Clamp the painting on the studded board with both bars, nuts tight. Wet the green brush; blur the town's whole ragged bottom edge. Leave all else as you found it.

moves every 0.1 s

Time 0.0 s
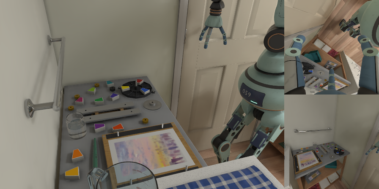C531 R598596550501600501545500411142t500418647i571541647m429541647e654484506

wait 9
R499500499t500501500i499500500m501500500
R495501494t500512500i490494500m510494500
R490502487
R481503476t500510499i491495499m509495499
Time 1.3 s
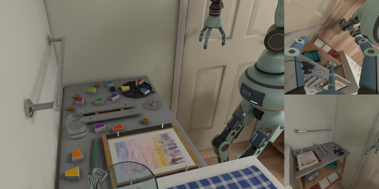C531 R595597547501600501545500411128t500428647i562536647m438536647e653484506

R474505467t500507499i491495499m509495499
R470506460t500506500i490495500m510495500
R469507456499500501500t500505500i490494500m510494500
R471508453t500506500i489494500m511494500
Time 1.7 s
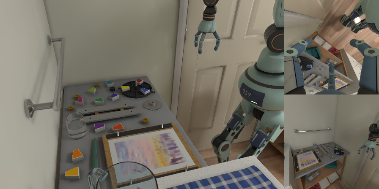C531 R585599534501600501545501411108t500435647i553531647m447531647e649485507

R473508451t500507500i490494500m510494500
R475508450t500508500i490494499m510494499
R478509450t500509500i490494495m510494495
R481510448t500509500i496497500m504497500
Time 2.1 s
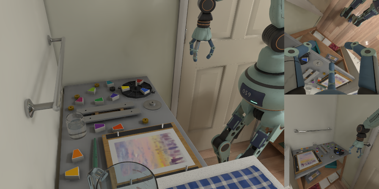C531 R573602513500600501545501411083t500444647i540523646m460523646e640487505

R483511448t500509500i496497496m504497496
R486512447498500500500t500511495
R488512446t500503500i493496498m507496498
R490510449t500515498i482490493m518490493
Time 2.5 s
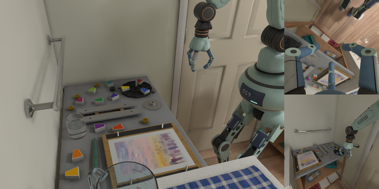C531 R565608487500600501545500411064t500457644i534519642m466519642e632491500

R491509455t500505499i496498499m504498499
R493507467t500513495i490495496m510495496
R496505479t500496498i510506503m490506503
R498502490
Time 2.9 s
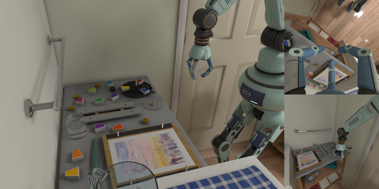C531 R562611473500600500545500411041t500468642i523514639m477514639e626494494

Rt500493500
R500500500
Ri502501500m498501500
hold
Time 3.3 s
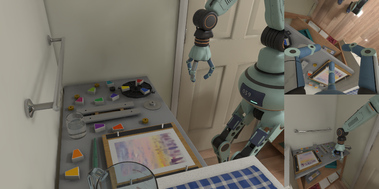C531 R562611471500600500545500411062t500461642i534520642m466519642e626494494

B506500498
B517500493
B529499488
B540499484
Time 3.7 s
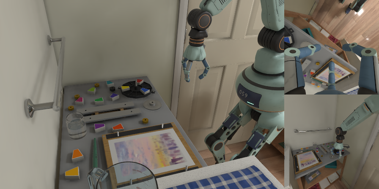C531 R553611470500600500543500410063t500461642i534520642m466520642e620494492

B549498480
B556498477
B562498475
B564498474
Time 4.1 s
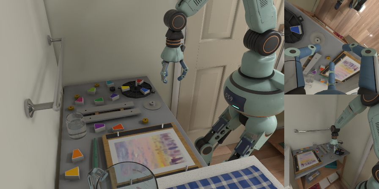C531 R531611468500600500538500407063t500461642i534520642m466520642e597494485

B565497474
B563497474
B560498476
B553498478
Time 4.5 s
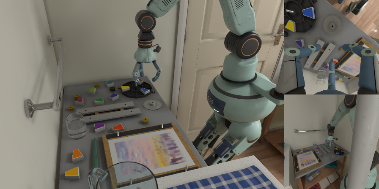C531 R503612467500600500530500405063t500461642i534520642m466520642e570494479

B544499482
B534499486
B524499490
B512500495
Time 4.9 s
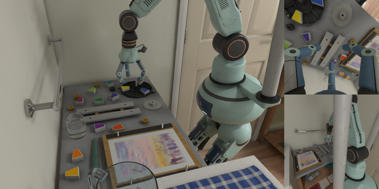C531 R486612467500600500526500403063t500461642i534520642m466520642e554494476

hold
hold
hold
hold
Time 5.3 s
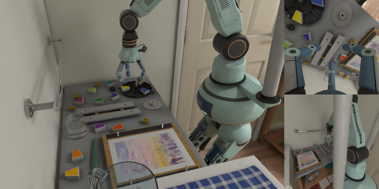C531 R487611467500600500526500403063t500461642i534520642m466520642e554494476

hold
hold
hold
R496497496
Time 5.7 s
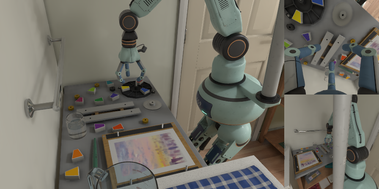C531 R486611467500600500526500403063t500461642i534520642m466520642e554494476

R491494490
R483497482
R476504474
R471515469500499500500
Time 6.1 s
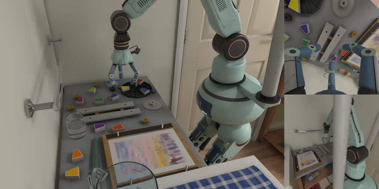C531 R477611458500600500526500403063t500461642i534520642m466520642e549497473

R469525468
R473536472
R479543478
R486543486
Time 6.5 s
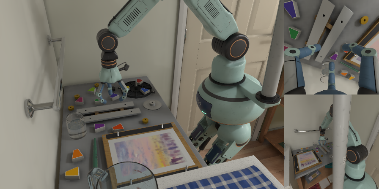C531 R467625448501600500527500404063t500461642i534520642m466520642e534509466

R492540492500500501500
R497530497
R499519499
R499509500
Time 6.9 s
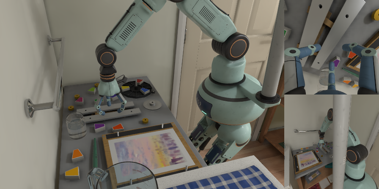C531 R465639446500600500527500404063t500461642i534520642m466520642e527517463

R500503500
hold
hold
hold
R500505499
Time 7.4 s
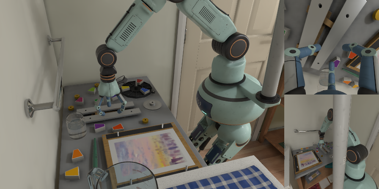C531 R465639446500600500527500404063t500461642i534520642m466520642e527518463

R501511499
R502517499
R502518499
R501515499
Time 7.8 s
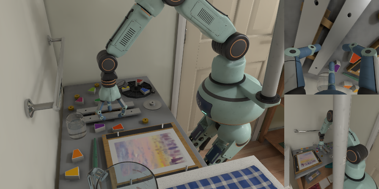C531 R466646445500600500527500404063t500461642i534520642m466520642e525521462

R501510499
R500508500
R500507500
R500504500
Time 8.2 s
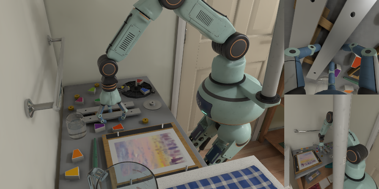C531 R466650445500600500527500404063t500460642i534520642m466520642e523523462

hold
hold
Rt500506496i490494491m510494491
Rt500512491
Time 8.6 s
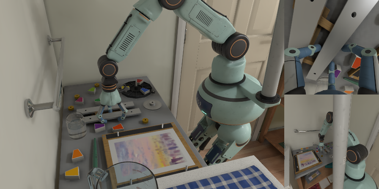C531 R466650445500600500527500404053t500463639i529517637m471517637e523523462

Rt500508496i491495493m509495493
Rt500502501i502500502m498500502
Rt500505501i497496501m503496501
Rt500511498i490493498m510493498
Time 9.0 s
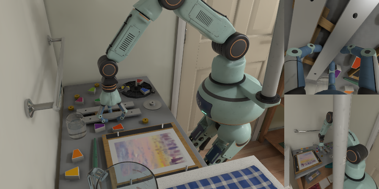C531 R466650445500600500527500404049t500464640i526516636m474516636e523523462

R500496500i489492496m511492496
R500489500500499500500t500512494i489492491m511492491
R502482500t500516488i488490489m513490489
R506478500t500519485i491492491m510490491
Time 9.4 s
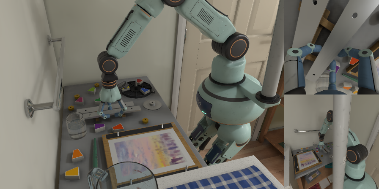C531 R466645445500600500527500404037t500465638i517514630m483514630e525521462

R514479498t500517488i493492495m507492495
R527484495
R540489491501500500500
R549492487
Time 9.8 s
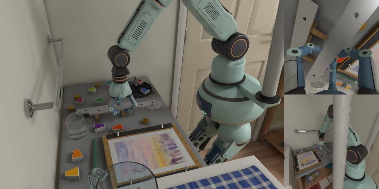C531 R477639443499600500527501404037t500465636i517515630m483515630e533512462

R553494482
R553495476
R549496469501501500500
R545496462t500516492i493490495m506491495
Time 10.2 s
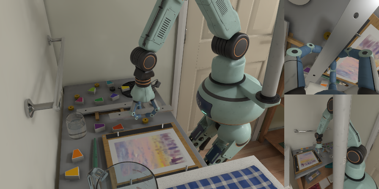C531 R502636430498600502527502404037t500465636i517515630m483515630e545503458

R538497456501500499500
R530499450501500499500
R521500446
R513500443
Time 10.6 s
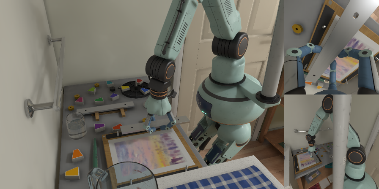C531 R513636411498600503527503404037t500465636i517515630m483515630e550504447

R506500441500500500500
R500501440
R495502444500500500500
R493503451
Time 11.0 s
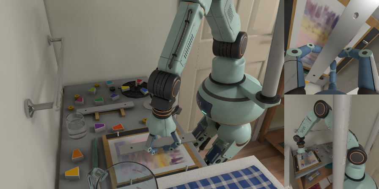C531 R513637383498600504526505404037t500465636i517515630m483515630e550513434

R493503461500500500500
R494503474
R496503485
hold
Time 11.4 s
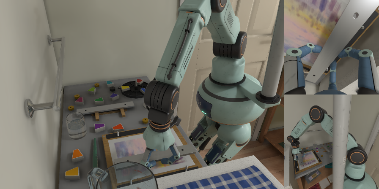C531 R511639373498600505526505404037t500465636i517515630m483515630e548520426

hold
hold
Rt500515493i493490494m507491494
hold
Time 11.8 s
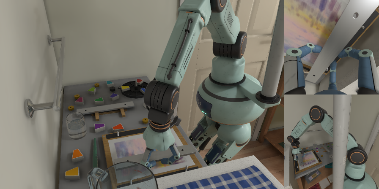C531 R511639373498600504526505404037t500465636i517515630m484515630e548520427

hold
R502499493
R504499484
R506501478
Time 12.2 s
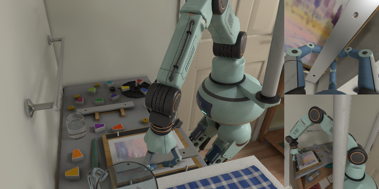C531 R512639368498600504526505404036t500465636i516515630m484514629e549522425

R506504477500499499500
R504507484
R502509493
R501509499
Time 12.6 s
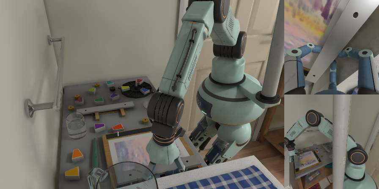C531 R513642363499600504527505404036t500465636i516515630m484514629e549527420

R500508500
R500507500
R500507500
R500508501
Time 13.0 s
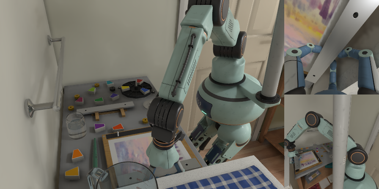C531 R513646363499600504527504404036t500465636i516515630m484514629e548529419

R500507500
R500504500
hold
hold
Rt500515494i494489494m506490495
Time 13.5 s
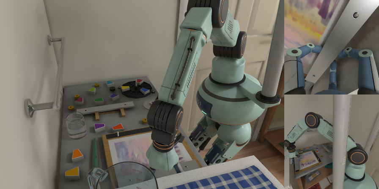C531 R513648363499600504527504404036t500465636i516515630m484514629e548530419

hold
hold
Rt500508497i497495498m503495498
Rt500500499i500500501m501500500
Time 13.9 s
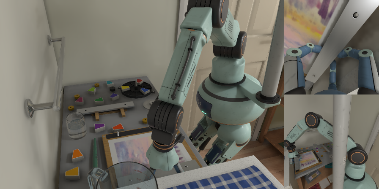C531 R513648363499600504527504404036t500465636i516514629m484514629e548530419

R500498501t500498502i502501500m498501500
R500497500t500496505i503502500m497502500
R500497500t500494507i510504506m489505506
R500497500t500498504i514504508m486505508
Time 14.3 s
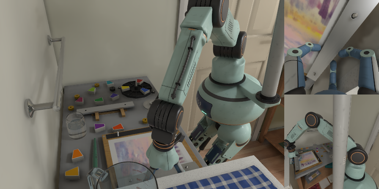C531 R513647363499600504527504404047t500459642i521517632m480517631e548530419

R500496501t500503497i511502506m489502506
R500495501t500505495i505500502
R499490501500501500500m498499500
R498486503500502500500t500502498
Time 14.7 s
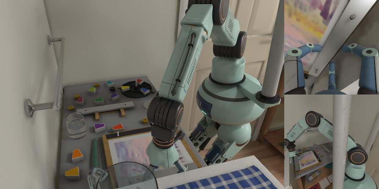C531 R513644363499600504527504404057t500463639i531519637m469519637e548528420

R493485514500506499500m500499500
R487488526500511499500
R480489537500516499500
R476491547501521498500
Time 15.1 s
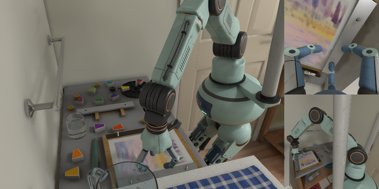C531 R509639371500600504515504401056t500464638i531519637m469518637e546522427

R473494552502524497500
R472496553502524497500
R472497553502524498500
R472497554502524498500
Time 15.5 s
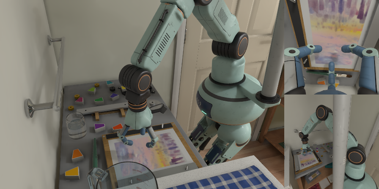C531 R496636397506600505475506403056t500464638i531519637m469518637e540517439

R472498553502524498500
R472499553503523498500
R472499553504523498500
R472499553504524498500
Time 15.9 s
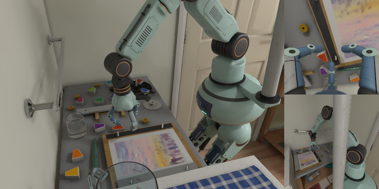C531 R486635417511599505447510416056t500464638i531519637m469518637e534516451

R472500554504524498500
R472501553504523499500
R472502553504524499500
R473502553504524498500
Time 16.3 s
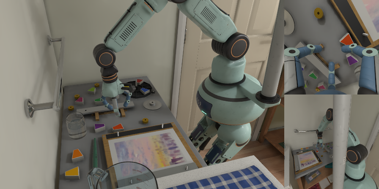C531 R474635441515599505420515441056t500464638i531519637m469518637e527518461

R475503549504521498500
R478504542504518499500
R484505530504514499500
R490505519503509500500
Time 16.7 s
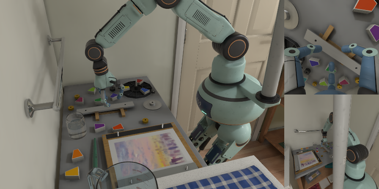C531 R464637462520598505406520471056t500464638i531519637m469518637e521524470

R495503509
hold
R500500500500500500500
hold
hold
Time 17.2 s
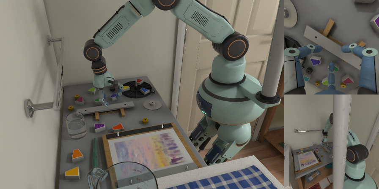C531 R462638465520598506405520475056t500464638i531519637m469518637e520525471

R501505499
R500512499
R500517500
R500519500
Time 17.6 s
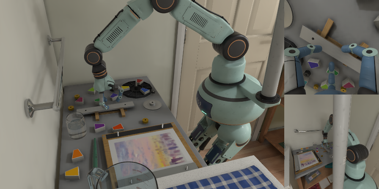C531 R463643464520598506405521475056t500464638i531519637m469518637e518527470

R500516500
R500511500
R500508500
R500507500
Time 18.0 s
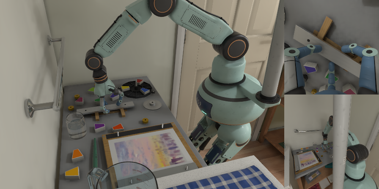C531 R463648464520598506405521475056t500464637i531519637m469518637e516531470

hold
hold
hold
R500502500500500500500t500504496i496497495m504498495
hold
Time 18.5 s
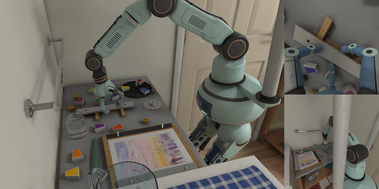C531 R463649464520598506406521475051t500466635i528517635m471517635e516531470

Rt500504496i496497496m504498496
Ri497498499m499500500
Rt500501500i496497500
Rt500502500i500499500m499501501
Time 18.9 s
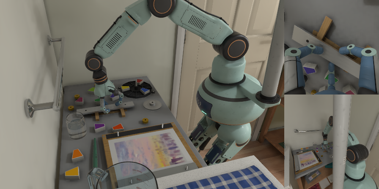C531 R463649464520598506406521475046t500469633i525514633m471516634e516531470

Rt500503500
Rt500503500i501501500
hold
Rt500506500
hold
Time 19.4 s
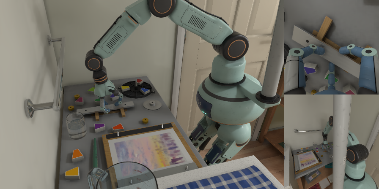C531 R463649464520598506406521475044t500473633i526515633m471517634e516531470

Rt500505500
Rt500503500
Rt500502500
Rt500502500
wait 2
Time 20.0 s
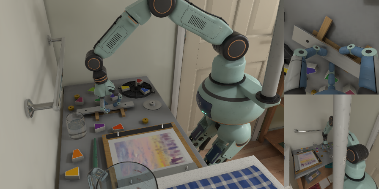C531 R463649464520598506406521475040t500479632i526515633m471517634e516531470

Rt500501500
Rt500496500i499499499m501499500
Rt500500498i494497497m506496497
Rt500502497i492495496m509495496
Rt500504498i491495496m509495496
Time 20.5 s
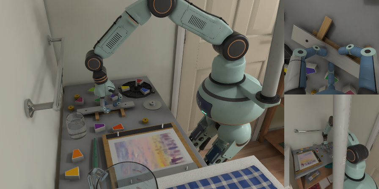C531 R463649464520598506406521475036t500480630i525512632m473514633e516531470

Rt500504499i490496496m510496496
Rt500503499i489496495m511496495
Rt500503498i488496494m512496494
Rm513496494
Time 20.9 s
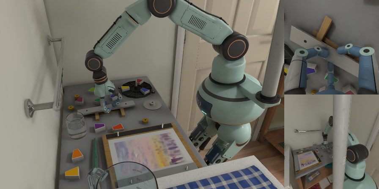C531 R463649464520598506406521475032t500484629i524509632m473512633e516531470

Rm513496494
hold
hold
R500500500i487498494
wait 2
R500492500
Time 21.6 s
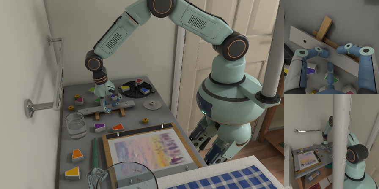C531 R463649464520598506406521475031t500485628i524508632m473511633e516531470

R501484500
R503477498
R507475493
R517477483
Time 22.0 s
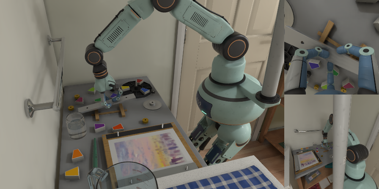C531 R464641463520598506405521475031t500485628i524508632m473511633e519526470

R528482472
R536487464
R541492459500499499500
R544495457
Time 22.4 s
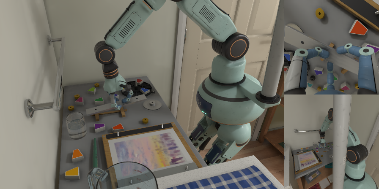C531 R476635451520598506405520474031t500485628i524508632m473511633e529516463

R544498457
R540501461
R535503466
R525504476
